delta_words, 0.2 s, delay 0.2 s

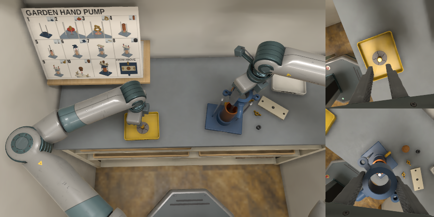R 286 833 362, 0 100 0, 85 -1 53, 71. L -96 979 319, 0 100 0, 16 0 99, 32. Base. Camera 1916, 0 94 35, 100 0 0

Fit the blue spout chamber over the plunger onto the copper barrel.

R down 11 tipnear 1 close 12 L right 0 tipaway 0
